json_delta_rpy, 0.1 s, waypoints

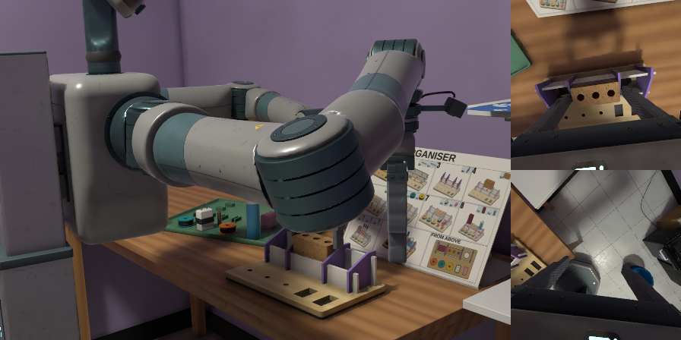R 349 -481 971, 0 0 -100, -63 -78 0, 128. L 502 -23 826, 0 0 -100, 20 -98 0, 125. Base. Camera -253 -1192 1269, 45 87 -20, 88 -47 -4

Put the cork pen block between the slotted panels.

{"right": {"position": {"x": 0.0, "y": -0.3, "z": 0.0}}, "left": {"position": {"x": 0.1, "y": -0.2, "z": 4.2}, "rotation": {"roll": -0.8, "pitch": -0.1, "yaw": 0.0}, "grip": 0.95}, "base": {"forward": 0.0, "left": 0.3, "turn_left": 0.0}}
